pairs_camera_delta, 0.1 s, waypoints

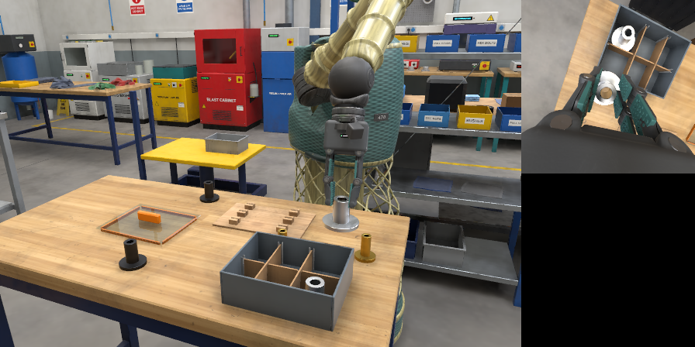R 160 46 805, -7 100 3, -95 -8 29, 31. Base. Camera 1362, -2 -94 -33

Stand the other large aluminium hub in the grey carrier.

position x=-32 y=+35 z=-44 rotation rx=-0.4 ry=+3.1 rz=+1.1 grip=-31 | base forward=+0 left=+0 turn_left=+0.1
